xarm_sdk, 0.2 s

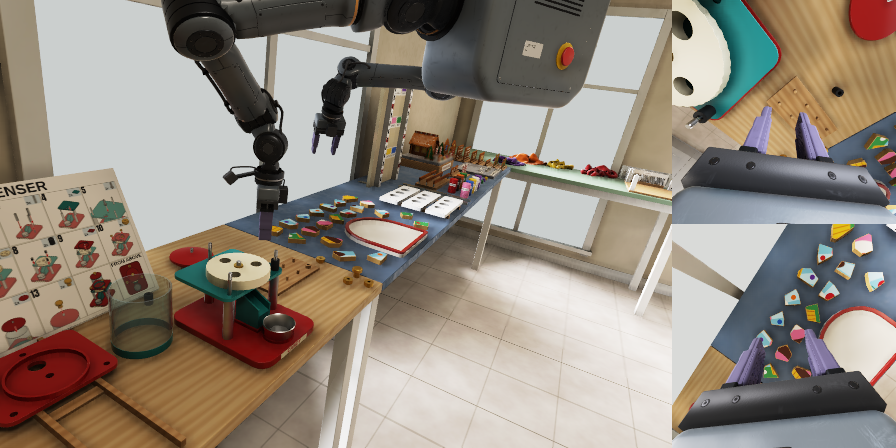R 626 27 280, 36 -10 -93, -25 -97 0, 57. L 267 369 157, 0 0 -100, 93 -36 0, 36. Base. Camera -614 739 550, 79 -51 -35, -50 -86 12
right.set_servo_cartesian([626.4, 27.2, 280.5, 179.9, -22.2, -14.7])
right.set_gripper_position(515)
left.set_servo_cartesian([266.6, 369.2, 157.0, -180.0, 0.1, 68.7])
left.set_gripper_position(322)
base.move(0.0, 0.0, 0.0)

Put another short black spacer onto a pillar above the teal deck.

right.set_servo_cartesian([626.4, 27.0, 280.4, 179.9, -22.1, -14.7])
left.set_servo_cartesian([315.0, 362.3, 139.0, -180.0, 0.1, 59.7])
base.move(0.1, 0.2, 0.0)
